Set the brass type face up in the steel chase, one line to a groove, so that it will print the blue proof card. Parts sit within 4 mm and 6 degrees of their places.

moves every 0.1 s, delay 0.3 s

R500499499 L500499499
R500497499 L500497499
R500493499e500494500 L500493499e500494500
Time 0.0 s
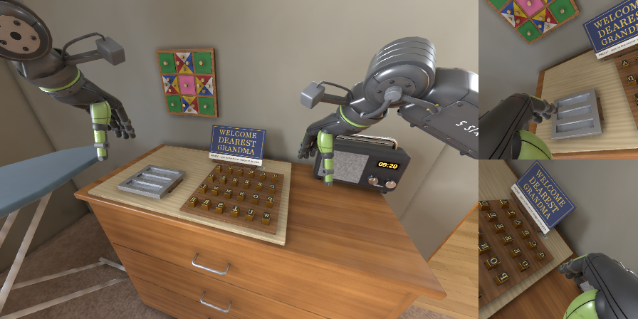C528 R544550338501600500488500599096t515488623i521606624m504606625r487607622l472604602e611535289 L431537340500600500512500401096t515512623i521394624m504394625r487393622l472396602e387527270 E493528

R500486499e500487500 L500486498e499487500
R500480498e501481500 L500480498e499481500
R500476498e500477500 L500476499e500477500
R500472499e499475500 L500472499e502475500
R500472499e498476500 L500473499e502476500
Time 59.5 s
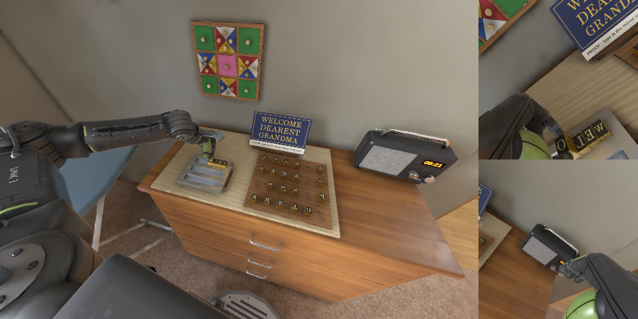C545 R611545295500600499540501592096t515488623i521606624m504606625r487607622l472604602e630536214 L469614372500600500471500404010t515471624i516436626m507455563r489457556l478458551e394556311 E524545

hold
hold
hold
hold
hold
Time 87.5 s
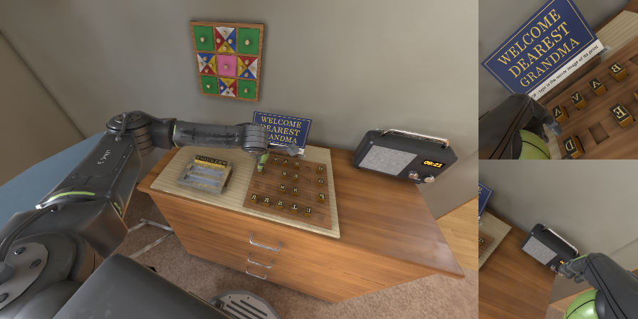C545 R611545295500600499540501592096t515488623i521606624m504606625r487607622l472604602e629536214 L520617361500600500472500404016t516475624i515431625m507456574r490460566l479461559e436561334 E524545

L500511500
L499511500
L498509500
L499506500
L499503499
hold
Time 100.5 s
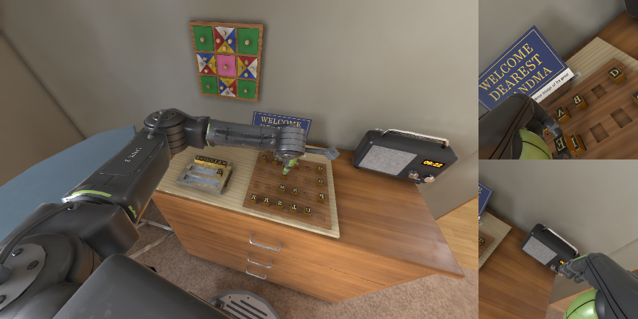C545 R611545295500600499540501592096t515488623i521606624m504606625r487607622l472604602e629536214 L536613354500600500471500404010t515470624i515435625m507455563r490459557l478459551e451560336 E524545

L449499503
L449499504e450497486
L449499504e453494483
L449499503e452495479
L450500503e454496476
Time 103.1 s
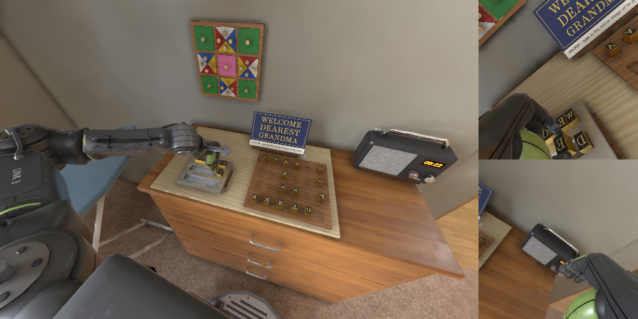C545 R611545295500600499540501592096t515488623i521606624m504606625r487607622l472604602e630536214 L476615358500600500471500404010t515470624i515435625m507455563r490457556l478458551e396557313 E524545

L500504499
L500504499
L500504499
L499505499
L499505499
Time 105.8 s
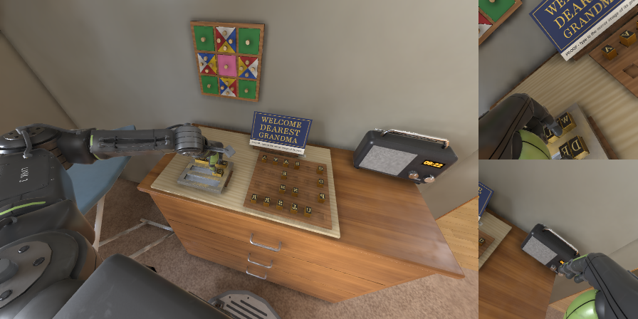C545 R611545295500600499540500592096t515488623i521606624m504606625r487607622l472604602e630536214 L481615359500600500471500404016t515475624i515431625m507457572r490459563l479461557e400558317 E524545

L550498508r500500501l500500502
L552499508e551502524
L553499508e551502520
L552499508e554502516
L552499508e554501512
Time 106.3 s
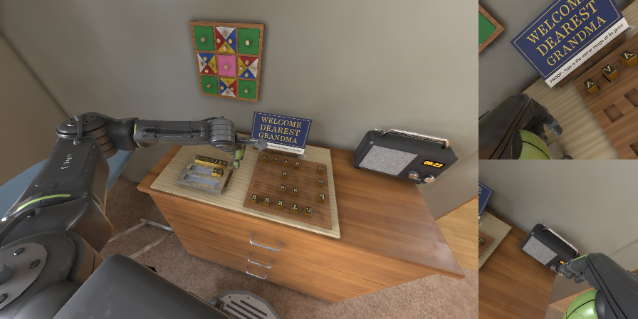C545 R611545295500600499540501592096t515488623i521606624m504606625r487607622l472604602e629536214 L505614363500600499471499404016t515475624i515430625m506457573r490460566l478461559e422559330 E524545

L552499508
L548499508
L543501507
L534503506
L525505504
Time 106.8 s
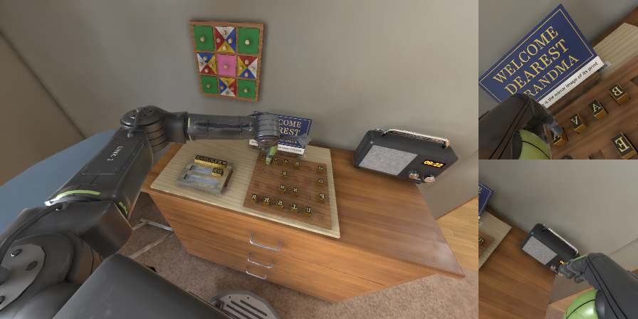C545 R611545295500600499540501592096t515488623i521606624m504606625r487607622l472604602e629536214 L533614368499600499471499404016t515475624i515430625m506457573r490460566l478461560e449560336 E524545

L515505503
L508504501
L503502500500499499500
hold
hold
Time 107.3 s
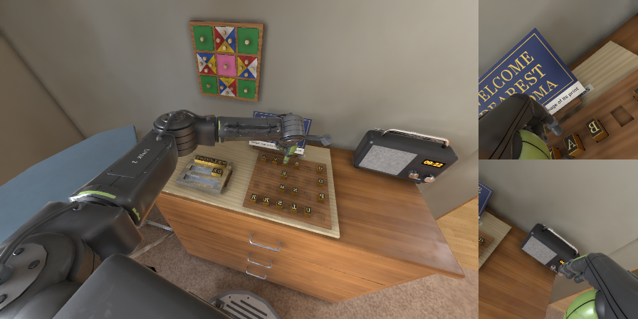C545 R611545295500600499540501592096t515488623i521606624m504606625r487607622l472604602e629536214 L546616371499600500471500404016t515475624i515430625m506457573r490460566l478461560e462562335 E524545

hold
hold
hold
L498499500
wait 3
L498503500t500503500i500498500
L498508501
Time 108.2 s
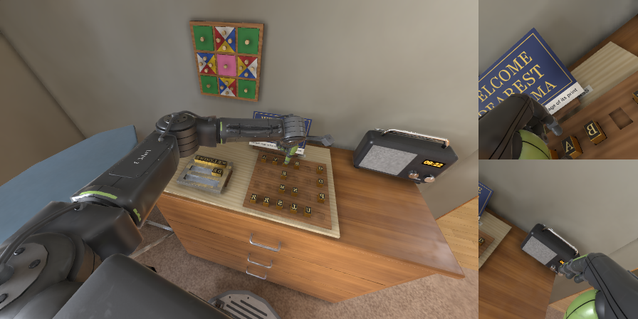C545 R611545295500600499540501592096t515488623i521606624m504606625r487607622l472604602e629536214 L546617371500600500472500404016t515475624i515430625m506457573r490460566l478461560e462562335 E524545

L498511501i500499500m500500501
L499510501e502503499
L499508500e502502499
L499505499e501503499
L499503499e503501500
Le502500500
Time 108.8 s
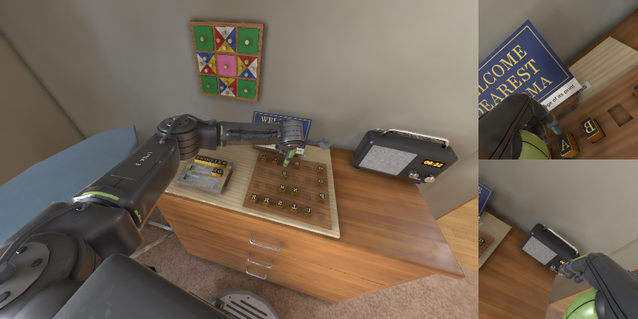C545 R611545295500600499540501592096t515488623i521606624m504606625r487607622l472604602e629536213 L546622372500600500472500404020t514478624i515429625m506457574r490460566l478461560e463564334 E524545

hold
hold
Lt501494500i500506500
Lt501498500i500502500
Lt501493499i501508498m500500498r500500499l501500499
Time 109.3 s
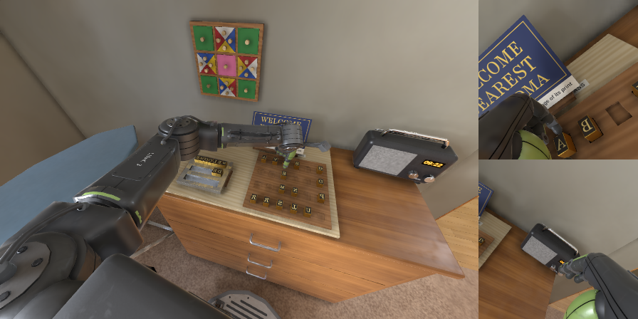C545 R611545295500600499540501592096t515488623i521606624m504606625r487607622l472604602e629536214 L546623372500600500472500404020t514478624i515429625m506457574r490460566l478461560e463565334 E524545

Lt500497500i500505500m500499500r500500501l501500500
Lr500500501
Li500501500m500500501
Lt501493498i501507497m500500498r500500498l500500498
Lt501487496i502513495m500500497r500500497
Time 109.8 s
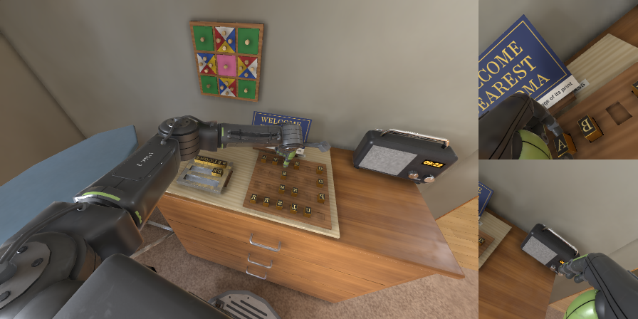C545 R611545295500600499540501592096t515488623i521606624m504606625r487607622l472604602e629536213 L546623372500600500472500404012t515472624i516434626m506457574r490460566l479461559e463565334 E524545

Lt501486496i502514496m500500497r500500497l501500497
L499498499t501485496i502515496m500500497r500500497
L499493499t501486496m500500497r500500497l501500497
L498486499m500500497r500500497
L494480499m500500497r500500497l500500498
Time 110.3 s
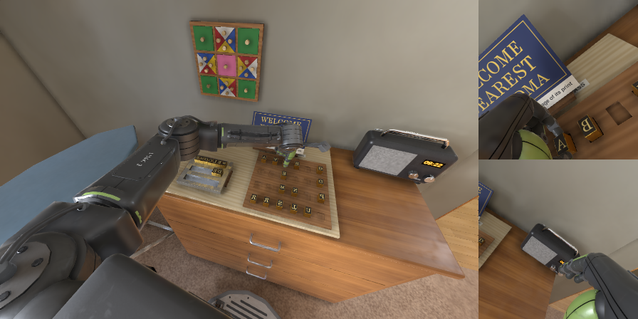C545 R611545295500600499540501592096t515488623i521606624m504606625r487607622l472604602e629536213 L546623372500600500472500404010t515470624i516435625m506456571r490460563l479461557e463565334 E524545

L490477498m500500497r500500497l500500498
L482480497
L474486496m500500497r500499498l500499498
L464492495
L457496494500501500500e459495500
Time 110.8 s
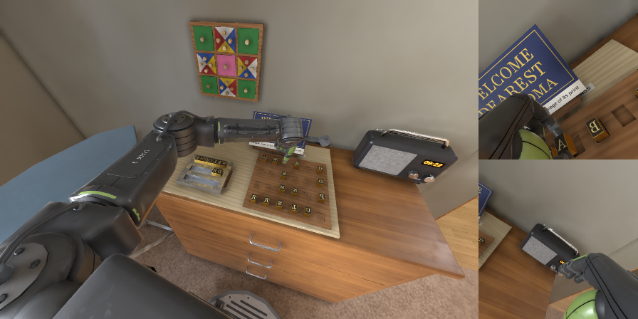C545 R611545294500600499540501592096t515488623i521606624m504606625r487607622l472604602e629536213 L543615371500600500472500404010t515470624i516435625m506456566r491460559l479461553e458561335 E524545

L452499493m500499499r499499499l500499499e454496497
L451499492500500500500e454497494
L450499492
L450499492i502515495r500499499l500499500
L450498492
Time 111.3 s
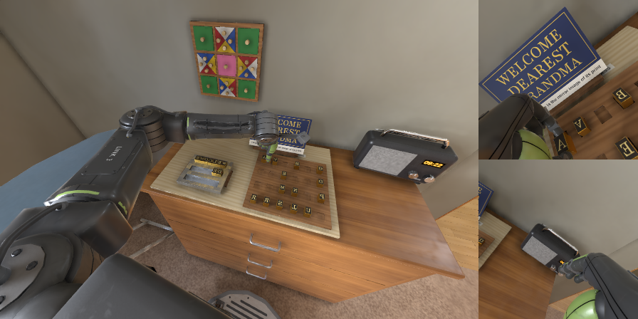C545 R611545295500600499540501592096t515488623i521606624m504606625r487607622l472604602e629536213 L522613368500600500471500404010t515470624i516435625m506455563r490459557l479459551e436559334 E524545

L450499492
L450499492
L450500492e457495474
L454500493e460492473
L459500493
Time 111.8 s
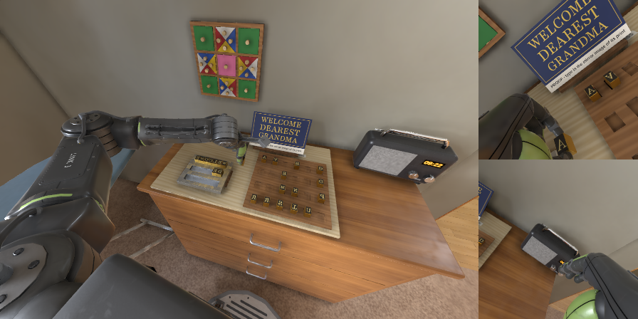C545 R611545295500600499540501592096t515488623i521606624m504606625r487607622l472604602e629536213 L496613364500600500472500404010t515470624i516435625m506455563r490458556l478458551e410559325 E524545

L467501494
L475503496
L484504497
L490503498
L496501499
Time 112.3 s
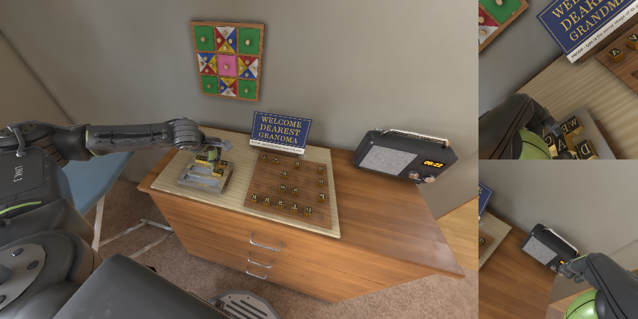C545 R611545295500600499540501592096t515488623i521606624m504606625r487607622l472604602e630536214 L475613360501600500472500404010t515470624i516435625m506455563r490458556l478458551e394556312 E524545

hold
hold
hold
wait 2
L501498499
hold
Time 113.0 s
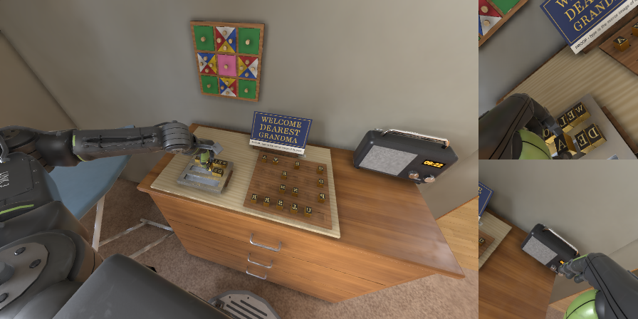C545 R611545295500600499540501592096t515488623i521606624m504606625r487607622l472604602e630536214 L471615360500600500472500404010t515470624i516435625m506455563r490458556l478458551e392556310 E524545

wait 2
L499500499
L499501499499499501500
L499502500
L500503500
L500504499
L500505499
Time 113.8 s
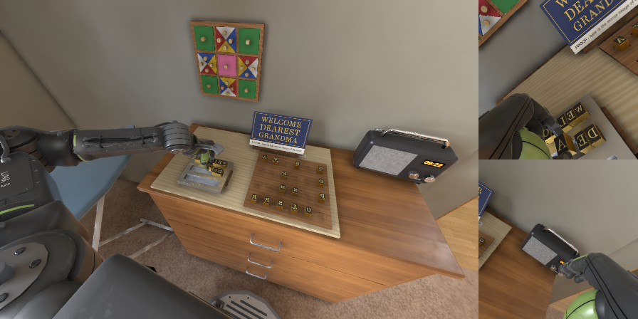C545 R611545295500600499540501592096t515488623i521606624m504606625r487607622l472604602e630536214 L471615360500600499472499404010t515470624i516435625m506455563r490458556l478458551e393556311 E524545

L500505499
L500505499
L499504499
L499504499500499500500
L500504499
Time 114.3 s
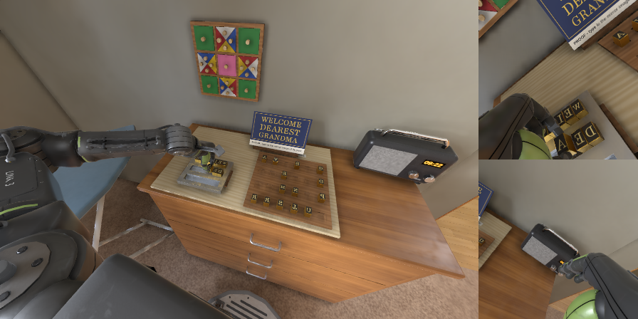C545 R611545295500600499540501592096t515488623i521606624m504606625r487607622l472604602e630536214 L471618360500600499473498404010t515470624i516435625m506455563r490458556l478458551e393557311 E524545

L501503499
L501503498
L502502498
hold
L500500499
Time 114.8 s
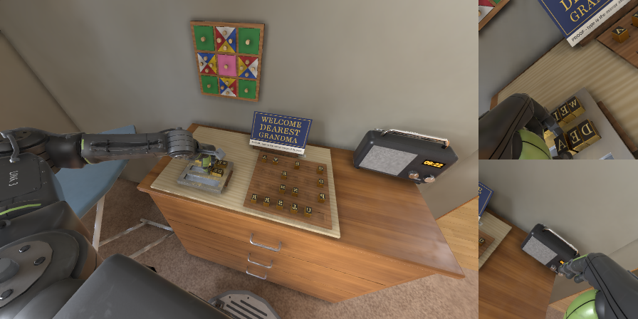C545 R611545295500600499540501592096t515488623i521606624m504606625r487607622l472604602e630536214 L472621360500600498473498404010t515470624i516435625m506455563r490458556l478458551e394558311 E524545

hold
hold
Lt501488497i501513496r500499500
Lt501495499i501505499
Lt500501500i500499500r500501500
Lt500502500i500498500r500501500
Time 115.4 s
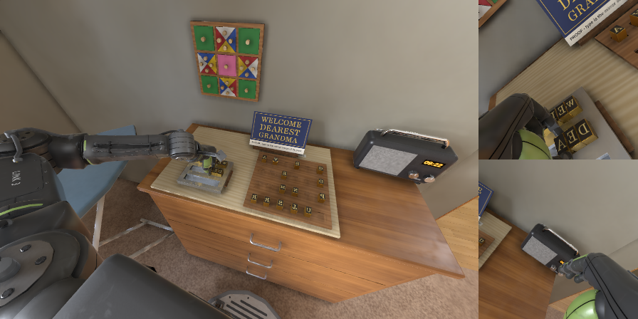C545 R611545295500600499540501592096t515488623i521606624m504606625r487607622l472604602e630536214 L472622360499600499473498404010t515470624i516435625m506455563r490458556l478458551e394558312 E524545

hold
L500498500
L500493499
L500487499
L502483497
L506483494t500501500m500501503r500501502l500501502
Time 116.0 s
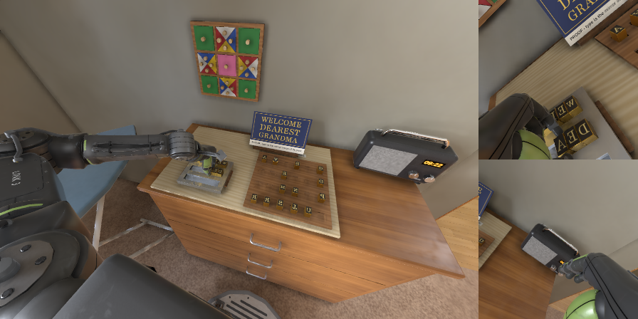C545 R611545295500600499540501592096t515488623i521606624m504606625r487607622l472604602e630536214 L472621360500600498473498404014t515473624i516433625m506455563r490458556l478458551e394558312 E524545

L513486489t500502500i500499500m500501507r500501504l501502503
L518491485i500498500m500502507l501502505
L525495480500501500500m500500505r500501506l500501504
L530498476m500500505e522502519
L534499472501501500500m500500502r500500504l500500502e527502522
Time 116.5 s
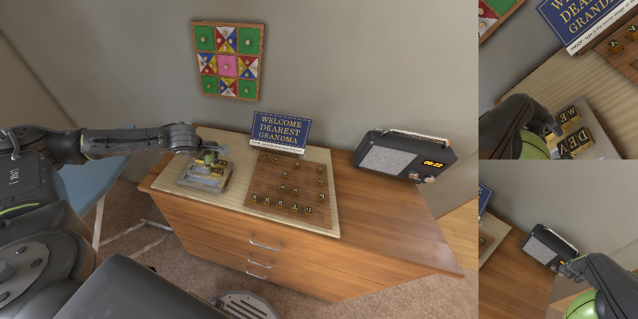C545 R611545295500600499540501592096t515488623i521606624m504606625r487607622l472604602e630536214 L477614356500600499473499404015t515474624i516432625m506457569r490459560l479460554e396557314 E524545

L535499471m500500502r500500502e533504523
L536499471l500500502e538505524
L536499472r500500501
L532501474m500499501l501500501
L528501476
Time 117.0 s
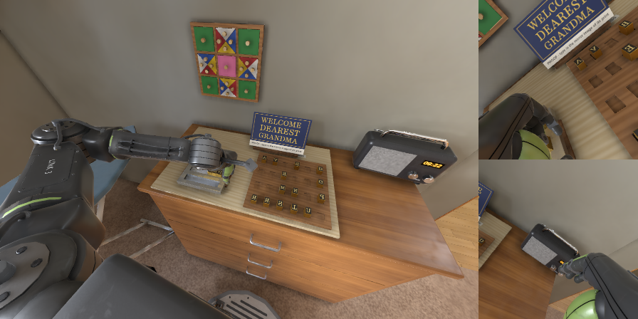C545 R611545295500600499540500592096t515488623i521606624m504606625r487607622l472604602e630536214 L495614342500600500472500404016t515475624i516431625m506457573r490460565l478460558e412560325 E524545

L522504480
L517505485501501499500
L511506491
L506505494500500500500
L502502497
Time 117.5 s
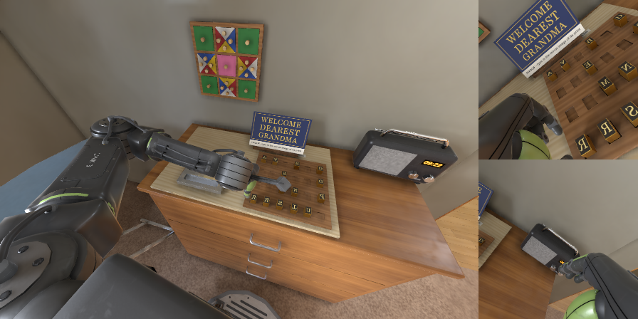C545 R611545295500600499540501592096t515488623i521606624m504606625r487607622l472604602e629536214 L509615331500600500472500404016t515475624i516431625m506456574r490460566l479460559e430564333 E524545

L500500499
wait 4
L498499500
hold
hold
hold
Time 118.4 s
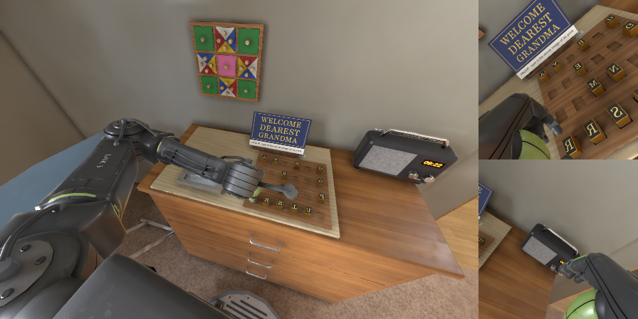C545 R611545295500600499540501592096t515488623i521606624m504606625r487607622l472604602e629536214 L511617329500600500472500404016t515475624i516431625m506456574r490460566l479460559e433565333 E524545

L499504500t500503500i499498500
L500509501e501502500
L500511501e501502500
L500510500
L500508499
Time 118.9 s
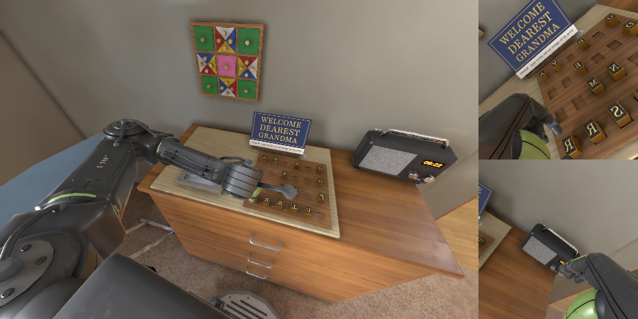C545 R611545295500600499540501592096t515488623i521606624m504606625r487607622l472604602e629536214 L511619330500600500472500404019t515477624i515429625m506456574r490460566l479460559e433566333 E524545

L499506499
hold
hold
hold
Lt500490500i500510500
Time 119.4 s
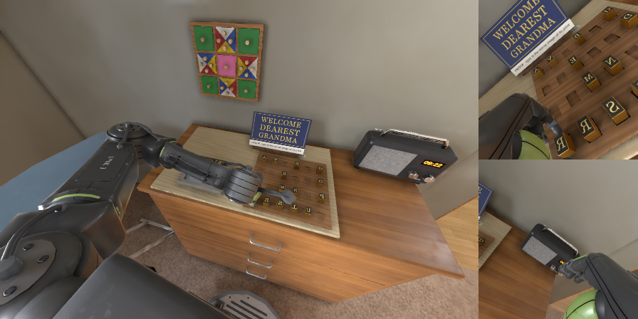C545 R611545295500600499540501592096t515488623i521606624m504606625r487607622l472604602e629536214 L511623330500600500472500404020t515478624i515429625m506456574r490460566l479460559e433567333 E524545

Lt501496500i501503500
Lt500497500i500503500
L499500499t500497500i500499500
Lt500497500
Lt500497500
Lt500497499i500506499
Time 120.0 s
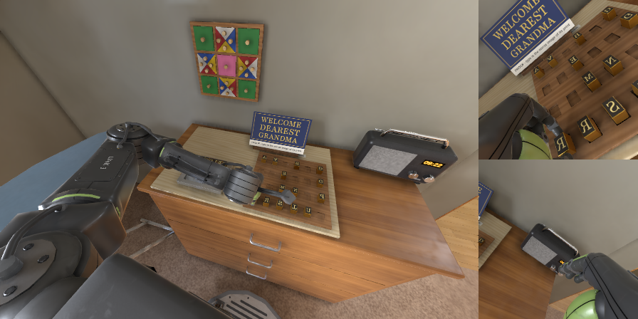C545 R611545295500600499540501592096t515488623i521606624m504606625r487607622l472604602e629536214 L511623330500600500472500404012t515471624i515433625m506456574r490460566l479460559e433567333 E524545

Lt501491498i502512497m500500497r500500497l500500498
Lt501485495i503518494
L499498500i502516495m500500497r500500497l500500497
L499493499t501484495i502516495m500500497r500500497
L498487499m500500497r500500497l501499498
L495481502m500500497r500500497l501499498
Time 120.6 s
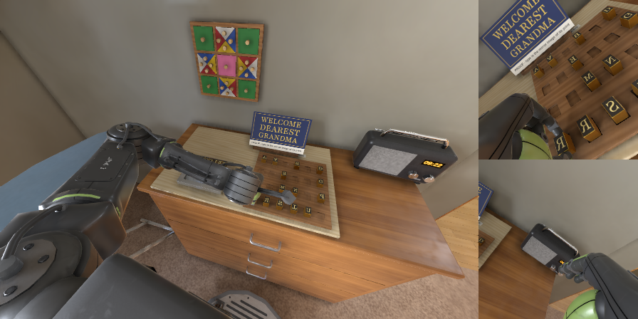C545 R611545295500600499540501592096t515488623i521606624m504606625r487607622l472604602e629536214 L511623330500600500472500404009t515470624i516435625m506456572r490460564l479460557e433567333 E524545

L491477505m500500497r500500497l500499498
L485480510
L478486514m500500497r500499497l500500498
L470493519e463490487
L464497523m500500497l500499498e456489482
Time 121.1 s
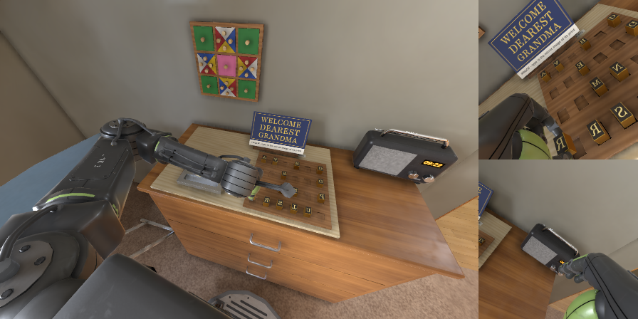C545 R611545295500600499540501592096t515488623i521606624m504606625r487607622l472604602e629536214 L509615332500600500472500404010t515470624i515435625m507456567r491460559l479459554e428563332 E524545

L460499527m500499498r499499499
L458499528
L458498528
L459499528r500498499
L462500526
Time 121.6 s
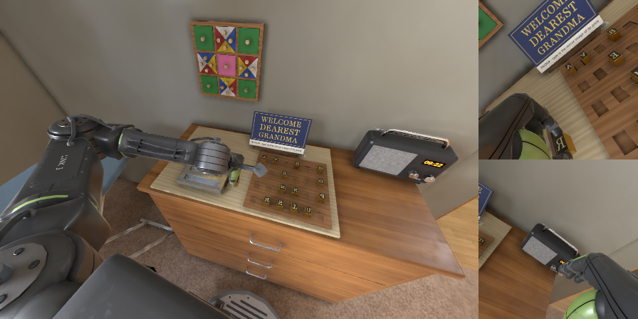C545 R611545295500600499540501592096t515488623i521606624m504606625r487607622l472604602e629536214 L492613344500600500472500404010t515470624i515435625m507455563r490459556l478458551e406558322 E524545

L466500523
L472501518
L479503514
L486504509
L492503505
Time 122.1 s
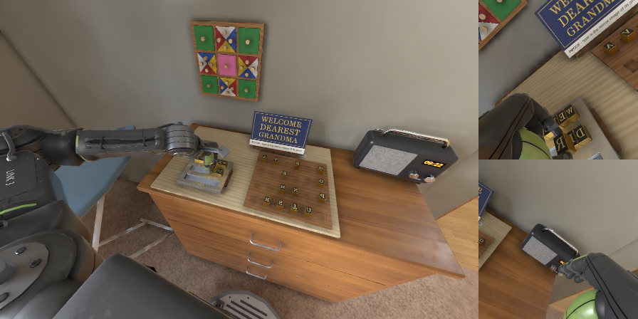C545 R611544295500600499540501592096t515488623i521606624m504606625r487607622l472604602e630536214 L472613358500600500472500404010t515470624i515435625m507455563r490457556l478458551e392556309 E524545

hold
L499499499
hold
hold
hold
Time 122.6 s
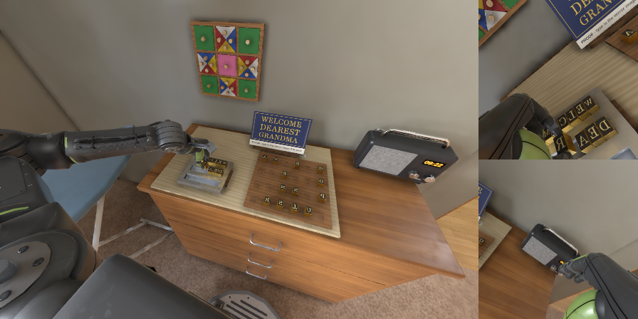C545 R611545295500600499540501592096t515488623i521606624m504606625r487607622l472604602e630536214 L467615361500600500472500404010t515470624i515435625m507455563r490457556l478458551e390556307 E524545

hold
L501498499
hold
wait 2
L500500499
L500501499499500500500
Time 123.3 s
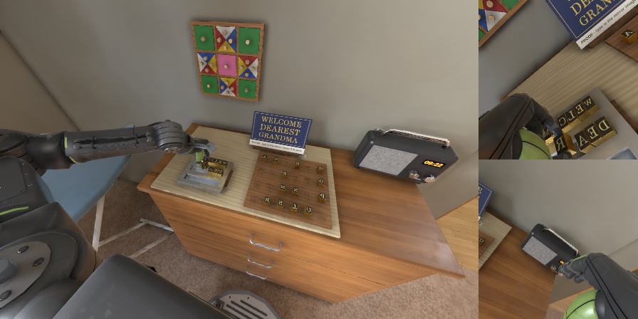C545 R611545295500600499540501592096t515488623i521606624m504606625r487607622l472604602e630536214 L467615361500600500472500404010t515470624i515435625m507455563r490457556l478458551e390556307 E524545

L500502499
L500503500
L500504499
L500505499
L499505499
L499505499
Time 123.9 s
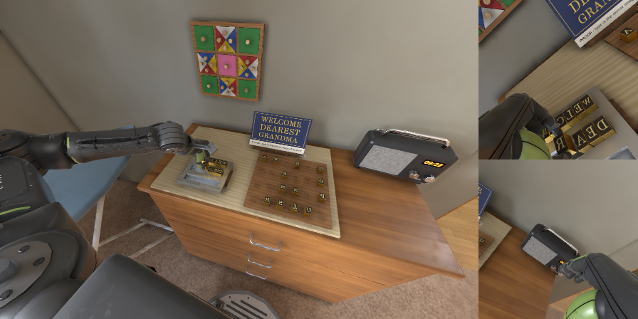C545 R611545295500600499540501592096t515488623i521606624m504606625r487607622l472604602e630536214 L467617361500600499472499404010t515470624i515435625m507455563r490457556l478458551e390557307 E524545

L499504499
L500504499
L500504499e502498502
L501504499
L502502499
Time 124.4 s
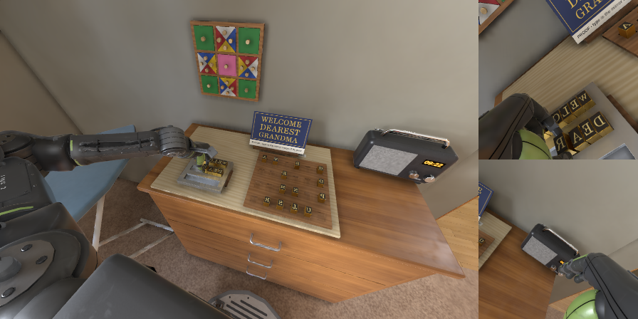C545 R611545295500600499540501592096t515488623i521606624m504606625r487607622l472604602e630536214 L467620361500600499472499404010t515470624i515435625m507455563r490457556l478458551e390558308 E524545

L502502498
hold
L500500499
hold
hold
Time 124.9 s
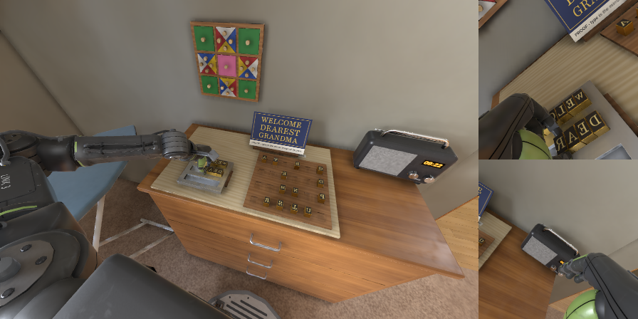C545 R611545295500600499540501592096t515488623i521606624m504606625r487607622l472604602e630536214 L468622361500600499472499404010t515470624i515435625m507455563r490457556l478458551e391558308 E524545

Lt501490498i501509498
Lt500498500i500502500
Lt500502500i500498500
Lt500502500i500498500
hold
L500498499
L500493499
L501487499
L504483499
L508482498t500502500m500501503r500502502l500501502
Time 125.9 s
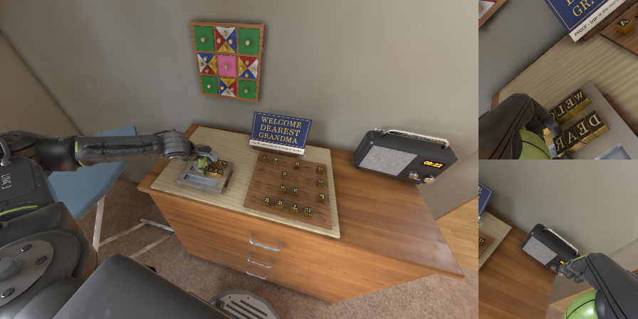C545 R611545295500600499540501592096t515488623i521606624m504606625r487607622l472604602e630536214 L468622361500600499472499404014t515472624i515432625m507455563r490457556l478458551e391558308 E524545

L516485497i500499500m500501506r500501504l501502503
L525490497t500502500m500500506r500503504l501502505
L534495497t500502500m500500502r500501506l500501504
L541497496m500502504e532502528
L546499495m500501504r500500504l500500502e539501530
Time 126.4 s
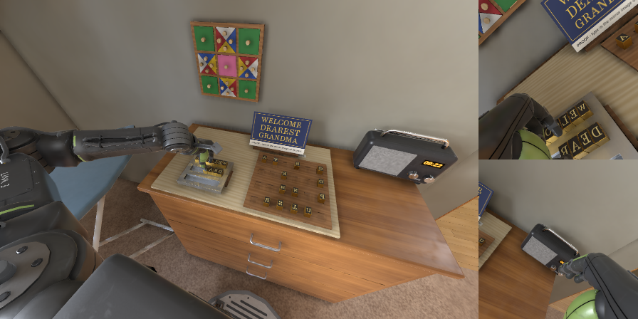C545 R611545295500600499540500592096t515488623i521606624m504606625r487607622l472604602e630536214 L473615361500600499472499404015t515474624i515432625m507456567r490458559l479460553e395557313 E524545

L548499495m499500505
L549499494m499500502r500500502l500500502
L548498495m500499502
L548499495
L548499495l501500501
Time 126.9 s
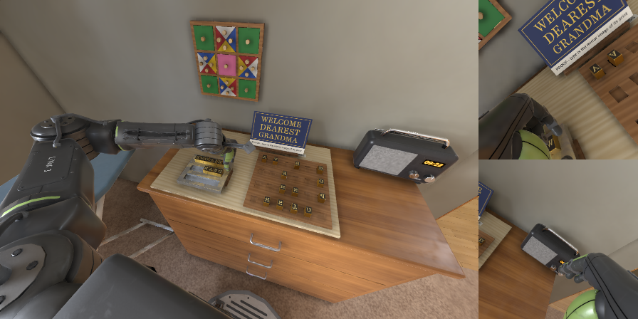C545 R611545295500600499540501592096t515488623i521606624m504606625r487607622l472604602e629536214 L496614359499600499472499404016t515475624i515431625m506457573r490460565l478460558e415558327 E524545

L548499495e549502512
L547499495e548499509
L544500495
L538502495
L531502496501500499500
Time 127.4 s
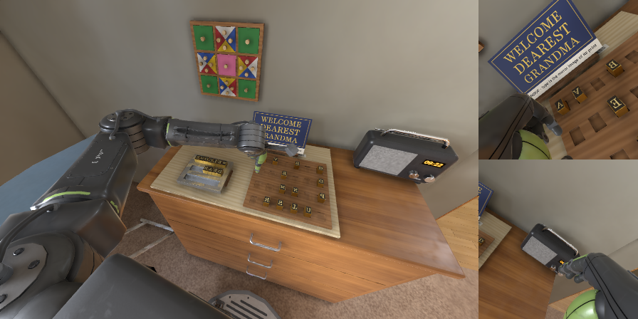C545 R611545295500600499540501592096t515488623i521606624m504606625r487607622l472604602e629536214 L522614357499600499472499404017t515475624i515431625m507456574r490460566l479460559e441560335 E524545

L523505497
L514506499
L507505499
L503502499
hold
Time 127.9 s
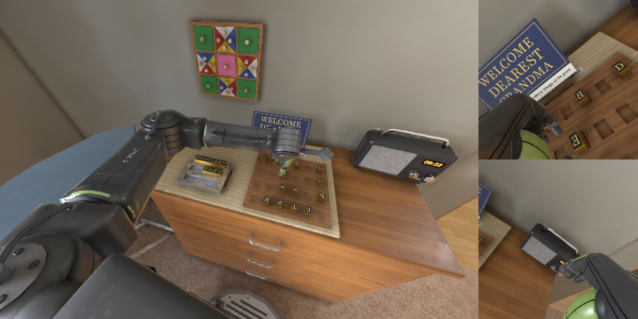C545 R611545295500600499540501592096t515488623i521606624m504606625r487607622l472604602e629536214 L540616355499600500472500404017t515475624i515431625m507456574r490460566l479460560e456562335 E524545

hold
hold
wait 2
L497498500
hold
L498499500
